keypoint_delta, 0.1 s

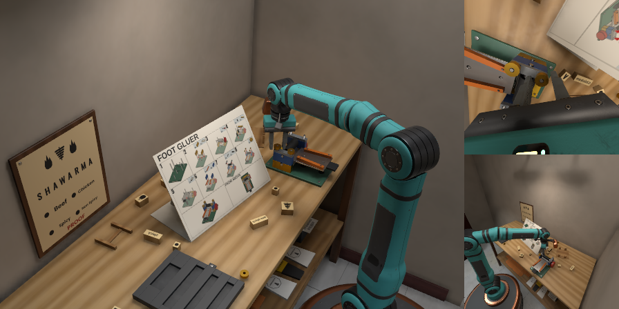R 187 1000 1460, 0 100 -1, -100 0 -8, 36. Base. Camera 1110, 1 58 81, 100 -2 0

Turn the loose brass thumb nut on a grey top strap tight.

R500500500478501499522500502 B500500500
